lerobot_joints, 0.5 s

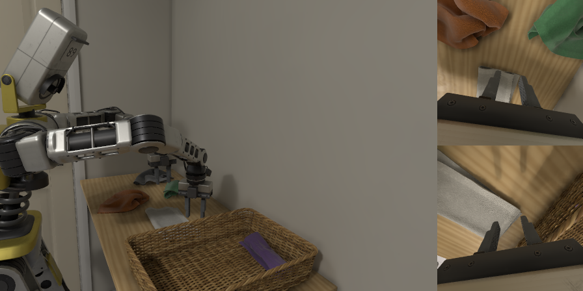R joints 103 21 -125 75 -69 65 -7, 529 -142 81, 0 0 -100, 79 -61 0, 42. L joints 93 33 -98 91 90 -82 -28, 487 133 121, 5 0 -100, 100 5 5, 37. Torso joints 448. Base. Camera 181 -1028 532, 43 88 -21, 90 -43 4
{"right_j1.pos": 103.0, "right_j2.pos": 21.3, "right_j3.pos": -125.2, "right_j4.pos": 75.1, "right_j5.pos": -68.9, "right_j6.pos": 64.8, "right_j7.pos": -7.2, "right_grip.pos": 38, "left_j1.pos": 92.8, "left_j2.pos": 32.7, "left_j3.pos": -98.2, "left_j4.pos": 91.5, "left_j5.pos": 89.9, "left_j6.pos": -81.9, "left_j7.pos": -28.3, "left_grip.pos": 33, "t1.pos": 448.4, "forward.pos": 0.0, "left.pos": 0.0, "turn_left.pos": 0.0}

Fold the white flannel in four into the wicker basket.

{"right_j1.pos": 104.3, "right_j2.pos": 22.5, "right_j3.pos": -125.7, "right_j4.pos": 80.6, "right_j5.pos": -70.4, "right_j6.pos": 63.6, "right_j7.pos": 16.7, "right_grip.pos": 38, "left_j1.pos": 94.9, "left_j2.pos": 39.5, "left_j3.pos": -97.2, "left_j4.pos": 97.7, "left_j5.pos": 89.7, "left_j6.pos": -83.3, "left_j7.pos": -28.4, "left_grip.pos": 33, "t1.pos": 447.7, "forward.pos": 0.0, "left.pos": 0.0, "turn_left.pos": 0.0}
